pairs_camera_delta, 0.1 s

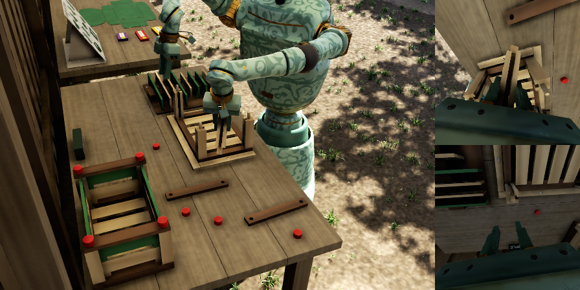R -194 -260 1500, -18 86 48, 51 50 -70, 33. L 16 -61 1327, 2 68 74, -99 -11 13, 29. Base. Camera 869, 0 -81 -59

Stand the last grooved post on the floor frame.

R: position x=-2 y=-10 z=+14 rotation rx=+1.1 ry=+8.4 rz=+3.7 | L: position x=-13 y=-26 z=+24 rotation rx=+7.0 ry=-4.2 rz=-4.3 grip=-10 | base forward=+0 left=+0 turn_left=+0.0
